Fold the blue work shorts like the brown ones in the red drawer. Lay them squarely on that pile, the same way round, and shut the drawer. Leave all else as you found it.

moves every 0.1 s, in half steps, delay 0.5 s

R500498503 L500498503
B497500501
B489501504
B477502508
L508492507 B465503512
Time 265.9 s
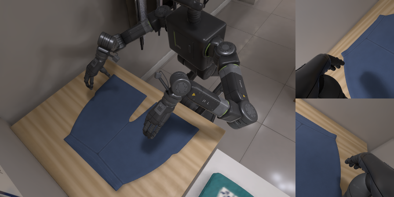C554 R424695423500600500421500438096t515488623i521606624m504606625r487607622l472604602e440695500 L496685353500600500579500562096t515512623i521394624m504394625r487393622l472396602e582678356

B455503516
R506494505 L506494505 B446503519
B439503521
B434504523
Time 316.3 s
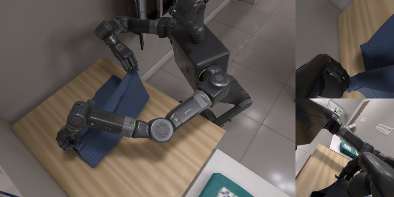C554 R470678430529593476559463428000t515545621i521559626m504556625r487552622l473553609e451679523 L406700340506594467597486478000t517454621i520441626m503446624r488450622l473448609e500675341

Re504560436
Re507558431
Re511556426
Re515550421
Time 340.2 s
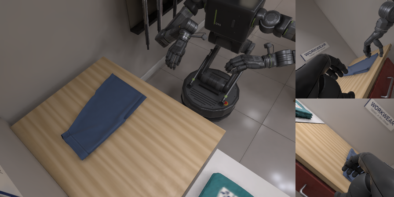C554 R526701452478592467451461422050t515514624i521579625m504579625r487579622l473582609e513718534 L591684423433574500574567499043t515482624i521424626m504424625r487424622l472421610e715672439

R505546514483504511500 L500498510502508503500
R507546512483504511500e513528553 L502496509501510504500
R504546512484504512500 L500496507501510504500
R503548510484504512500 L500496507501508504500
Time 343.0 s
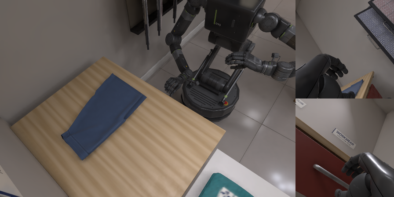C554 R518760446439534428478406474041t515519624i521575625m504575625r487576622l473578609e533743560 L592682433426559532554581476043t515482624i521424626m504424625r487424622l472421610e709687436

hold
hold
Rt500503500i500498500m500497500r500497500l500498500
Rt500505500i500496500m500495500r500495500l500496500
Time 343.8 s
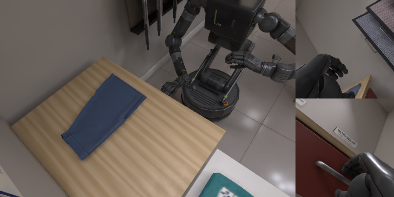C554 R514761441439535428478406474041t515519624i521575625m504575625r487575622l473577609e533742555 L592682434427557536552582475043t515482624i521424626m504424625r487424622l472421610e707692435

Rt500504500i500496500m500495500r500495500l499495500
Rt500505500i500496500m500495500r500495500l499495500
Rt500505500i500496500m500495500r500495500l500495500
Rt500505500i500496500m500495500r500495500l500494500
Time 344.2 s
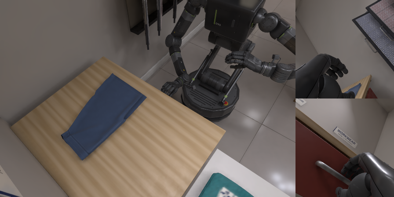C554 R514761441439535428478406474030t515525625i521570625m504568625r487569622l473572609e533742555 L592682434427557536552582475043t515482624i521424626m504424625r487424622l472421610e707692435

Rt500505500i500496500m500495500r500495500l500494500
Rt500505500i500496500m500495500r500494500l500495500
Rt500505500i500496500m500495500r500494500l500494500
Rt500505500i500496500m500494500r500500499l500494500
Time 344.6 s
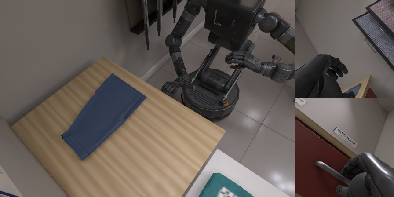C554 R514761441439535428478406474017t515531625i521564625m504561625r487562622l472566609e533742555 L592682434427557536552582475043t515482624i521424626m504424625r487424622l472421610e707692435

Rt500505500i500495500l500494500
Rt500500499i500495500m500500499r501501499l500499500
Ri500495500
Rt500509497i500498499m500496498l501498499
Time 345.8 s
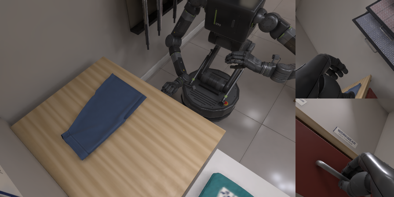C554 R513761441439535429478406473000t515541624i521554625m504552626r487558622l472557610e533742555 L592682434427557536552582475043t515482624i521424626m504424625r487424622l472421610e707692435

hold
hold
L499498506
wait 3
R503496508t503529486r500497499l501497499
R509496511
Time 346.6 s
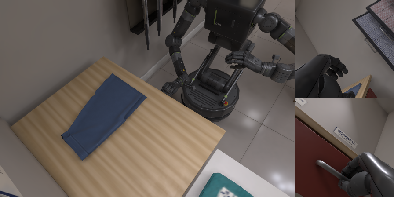C554 R513761441439534429479406473000t516541624i521554625m504551625r488557621l472557610e533742555 L592682434427557536552582475043t515482624i521424626m504424625r487424622l472421610e707692435

R517496522
R524496532
R532496541
R538496549
R543496553
R546496556
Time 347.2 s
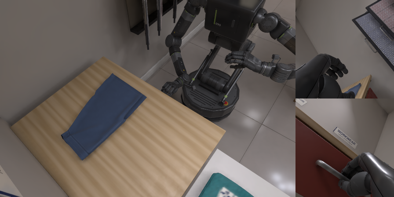C554 R514761441439534429479406473000t516541624i521554625m505551625r488557621l473557609e533743556 L592682434427557536552582475043t515482624i521424626m504424625r487424622l472421610e707692435

R546496556
R544496554
R543496555
R543496555
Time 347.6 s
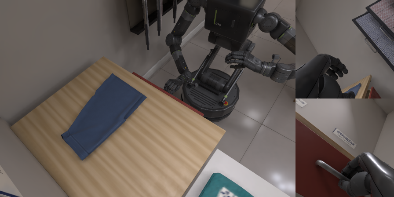C554 R520761449439534429478406473000t516541624i522554625m505551625r488557621l473557609e534744563 L592682434427557536552582475043t515482624i521424626m504424625r487424622l472421610e707692435

R543496555
R543496555
R543496555
R544496557
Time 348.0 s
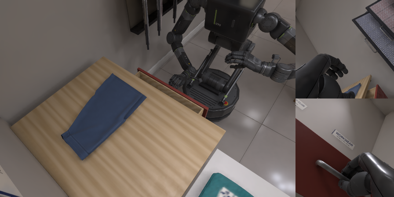C554 R529761459439534429478406473000t516541624i522554625m505551625r488557621l473557609e537745572 L592682434427557536552582475043t515482624i521424626m504424625r487424622l472421610e707692435

R543496555
R543496555
R543496555
R543496555
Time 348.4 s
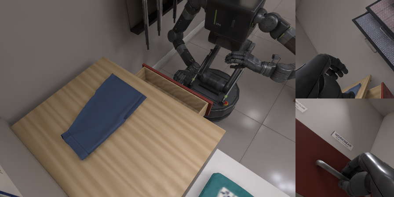C554 R537761469439534429478406473000t516541624i522554625m505551625r488557621l473557609e539746579 L592682434427557536552582475043t515482624i521424626m504424625r487424622l472421610e707692435

R543496555
R544496557
R543496555
R543496555
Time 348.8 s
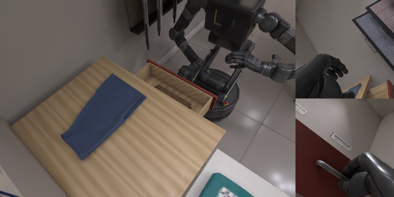C554 R544761477439534429478406473000t516541624i522554625m505551625r488557621l473557609e542746585 L592682434427557536552582475043t515482624i521424626m504424625r487424622l472421610e707692435

R543496555
R543496555
R540496552
R535496549
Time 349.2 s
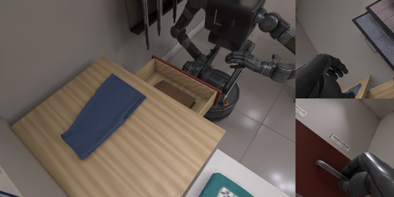C554 R554761488439534429478406473000t516541624i522554625m505551625r488557621l473557609e546745593 L592682434427557536552582475043t515482624i521424626m504424625r487424622l472421610e707692435

R530496542
R527496538
R522496531
R517496525
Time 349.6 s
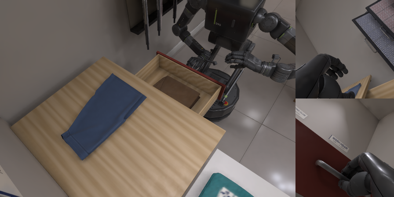C554 R562761498439534429478406473000t516541624i522554625m505551625r488557621l473557609e550745599 L592682434427557536552582475043t515482624i521424626m504424625r487424622l472421610e707692435

R512496519
R508496517
R504496512
hold
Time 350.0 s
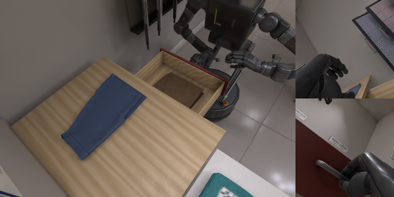C554 R569761506439534429478406473000t516541624i522554625m505551625r488557621l473557609e552744602 L592682434427557536552582475043t515482624i521424626m504424625r487424622l472421610e707692435

hold
hold
R498498501500500500500
hold
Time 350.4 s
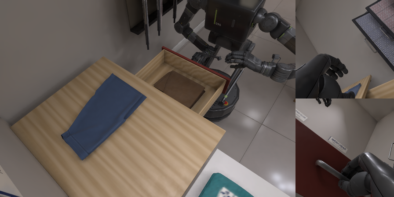C554 R571761509439534428479406473000t516541624i522554625m505551625r488557621l473557609e553743604 L592682434427557536552582475043t515482624i521424626m504424625r487424622l472421610e707692435

hold
hold
R498500501500500500500
hold
R498498501
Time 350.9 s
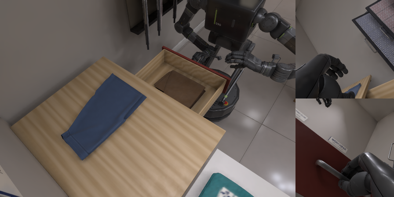C554 R571761509439534429479406473000t516542624i522554625m505551625r488557621l473557609e553743604 L592682434427557536552582475043t515482624i521424626m504424625r487424622l472421610e707692435

hold
Rt502520491i499491496m500494497r500498499l500499500
Rt500506498i500497499m500498499r500499500 L496498501500502500500
Rt500499500i500501500m500501500r500501500l500501500 L496498501500506500500e484522495
Rt500499500i500501500m500502500r500502500l500501500 L493498500500510500500
Rt500501500m500500499r500501500l500500499 L490498500500512500500
Rt500501500m500500499r500501500l500501500 L488498501500512500500e467528487
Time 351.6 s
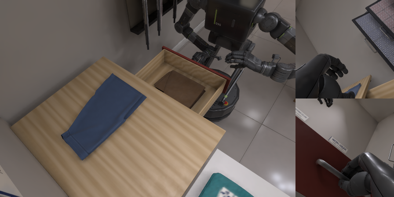C554 R571762509438534429480406472000t516542624i522554625m505551625r488557621l473557609e554743604 L592682435427557536552582475043t515482624i521424626m504424625r487424622l472421610e707692435

Rt500499499i500503500m500503500r500503500l500503500 L490498503500512500500e466530488
Rt500491499i500510500m500507499r500509500l498509500 L491500502500512500500e467528490
Rt499496499i500504500m500507500r500502500l500502500 L490498500500512500500e464524490
Rt499492500i500507500m500509500r500506500l500505500 L490498500500512500500e464522490
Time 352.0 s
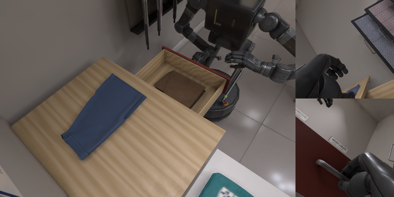C554 R571761509438534429479406472000t516539624i522555625m504552626r487558621l473558610e553743604 L592681435428557539550582473043t515482624i521424626m504424625r487424622l472421610e705696434

Rm500506501 L490498503499512498500e463522491
Rt500491501i499509501m500509501r500510500l500508500 L491500502499512498500e465520491
Rt500491500i499508500m500508500r500508500l500508500 L491498502500510500500e470518493
Rt500493500i499505500r500504500 L493500500500508500500e475516497
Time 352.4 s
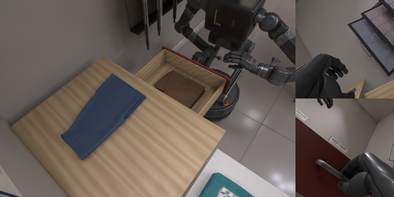C554 R571761509439534429479406473009t516535624i522561625m504557625r487564621l472564609e553743604 L590681435432557546547582468043t515482624i521424626m504424625r487424622l472421610e696702432

Le479516499
Rr500499500 L497498500500502500500
Rr500499500
hold
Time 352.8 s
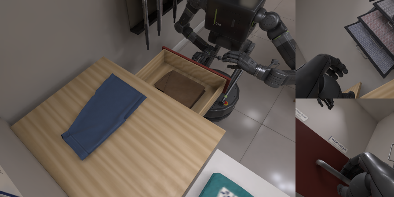C554 R571761509439534429479406473025t515528624i521568625m504567626r487571621l473569609e553743604 L589681435436558551545582464043t515482624i521424626m504424625r487424622l472421610e690706430

hold
hold
hold
R496500501498500497500
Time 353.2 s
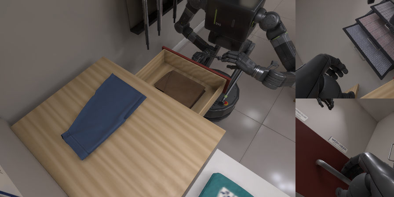C554 R571761509439534429479406473034t515523624i521572625m504571625r487573621l473573609e553743604 L588682435437557553544582463043t515482624i521424626m504424625r487424622l472421610e687709430

L497500500
R496500501
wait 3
B495500500
B484500500
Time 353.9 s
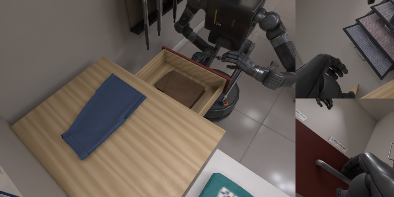C554 R571762509439534428478406474034t515522624i521572625m504571625r487572621l473573609e553743604 L588682435437557553544582463043t515482624i521424626m504424625r487424622l472421610e687709430

B473500500
R505496506497500500500 B472500500
B482500500
B492507500
B494520500
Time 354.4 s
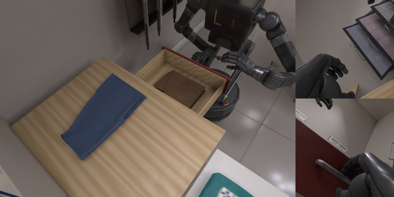C554 R572762510439535429478406473034t515522624i521572625m504571625r487572621l473573609e555743606 L589682436438557553544582463043t515482624i521424626m504424625r487424622l472421610e688709432

B489535500
B484547500
R510496503 B480552500
B481550499
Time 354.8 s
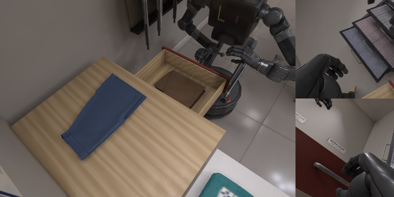C554 R579761518439533428478406475034t515522624i521572625m504571625r487572621l473573609e560743611 L596681445437557552543582462043t515482624i521424626m504424625r487424622l472421610e693708438

B484541499
B490528500
hold
hold
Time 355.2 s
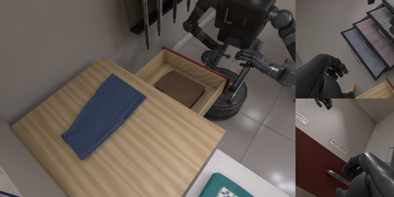C554 R595761509439534428478406474034t515522624i521572625m504571625r487572621l473573609e578743604 L613682436437557553544582463043t515482624i521424626m504424625r487424622l472421610e711709431

hold
hold
hold
hold
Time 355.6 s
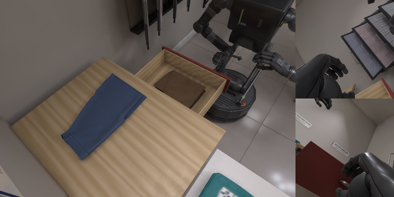C554 R608762505439534428478406474034t515522624i521572625m504571625r487572621l473573609e590743600 L626682432437557553543582463043t515482624i521424626m504424625r487424622l472421610e723709426

hold
hold
R497498500
R494488495497500502500t500502500r500499500
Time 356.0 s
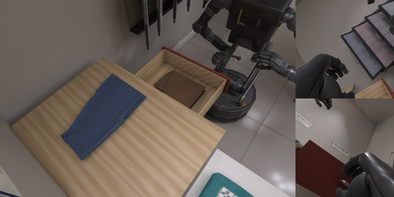C554 R607762506439534428478406474034t515522624i521572625m504571625r487572621l473573609e590743600 L624682432437557553544582463043t515482624i521424626m504424625r487424622l472421610e723709427

R489478489492500506500t501506499i500498500m500499500r500498500l500499500
R480464480486500511500t500500501i500501500m499500500
R473454475484500515500t500504500i500497500m500498500r500498500l500497500
R469448473482500516500t500499500i500499500l500498500
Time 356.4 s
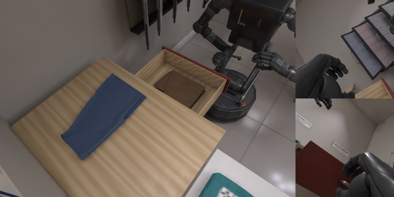C554 R607762505439534428478406474034t515522624i521572625m504571625r487572621l473573609e590743600 L624682432437557553544582463043t515482624i521424626m504424625r487424622l472421610e723709427

R466448473484500515500t500503499m500499500r500497500l500497500
R465448474486500511500t501509498i500496499m500498499
R462448477492500506500t500502500i500496500m500496500r500497500l500497500
R459446476494500505500t500500501
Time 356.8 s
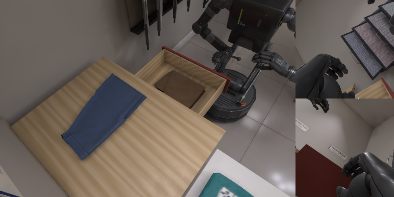C554 R604756502438526426483404480031t515525624i521571625m504571625r487570621l473573609e588744599 L624682432437557553544582463043t515482624i521424626m504424625r487424622l472421610e723709427

R457448477495500504500t500499500i500501500m500500501r500498500l500497500
R456450479495500504500t501511497i500496499m500498499r500498500
R454454480497500502500t500502500i500497500m500497500r500497500l500498500
R450456478t500502500i500498500m500498500r500498500
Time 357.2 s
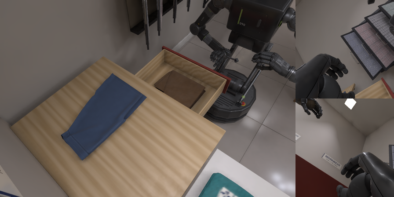C554 R597744496436512424492401491021t516531623i521567625m504568625r488567621l473569609e582743595 L624682432437557553544582463043t515482624i521424626m504424625r487424622l472421610e723709427

R449462476500502500500t499494502i500502501l500498500
R445466474503506498500r500499500
R442468474504508495500t500504499i500498499m500498499r500498500l500498500
R439468474505506494500t500500501i500499500m500498500
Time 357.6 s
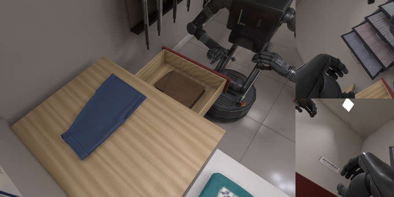C554 R589736492435509424494400493016t516535622i521565624m504566625r488565621l473567609e577742594 L624682432437557553544582463043t515482624i521424626m504424625r487424622l472421610e723709427

R436470473505506494500t500503500i500496500m500496500r500498500l499498500
R435470474505508494500m500497501e469488483
R435474474506508495500t500503500i500496500m500497500r500498500l500498500
R434474477508506494500t500502500i501500500m500500499
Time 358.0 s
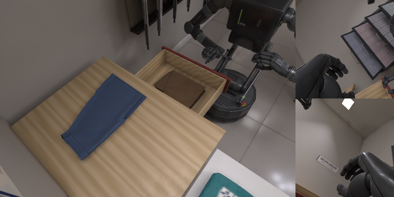C554 R579728487434510426493401492019t515531624i521565625m504564625r488563621l473565609e571740592 L624682432437557553544582463043t515482624i521424626m504424625r487424622l472421610e723709427

R437478480508506494500t500508498i500497499m500498499r500498500l500498500
R441480485505508494500t500501500i500497500m500498500
R441484490505508494500t500504499i500498500m500499501r500498500l500498500
R445486494507512492500t500497501i500501501
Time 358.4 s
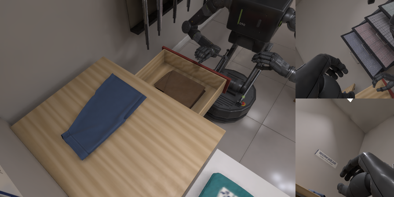C554 R566723482431516430488401489012t515534624i521561625m504560625r488561621l472563609e567738590 L624682432437557553544582463043t515482624i521424626m504424625r487424622l472421610e723709427

R447486500507514490500t500499500i500501500l500498500
R448488505507518487500t500504499i500497499m500498499r500499500l500499500
R446488509509520485500t500500501i500498500m500498500r500499500l500499500
R447488513509520485500t500500501i500499500m500499500e487494487
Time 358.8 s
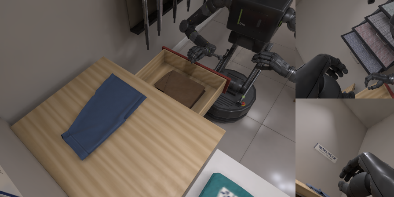C554 R553719478428522434483402485005t515538623i521558625m504558625r488559621l472561609e562735587 L624682432437557553544582463043t515482624i521424626m504424625r487424622l472421610e723709427

R445490517509520485500t501506498i500497499m500498499r500496500l500496500
R443490521510520487500t500503500i500497500m500496500r500496500l500495500
R444492526509520488500t500503501r500495500l500495500
R450492526509518488500i500498501m500497501
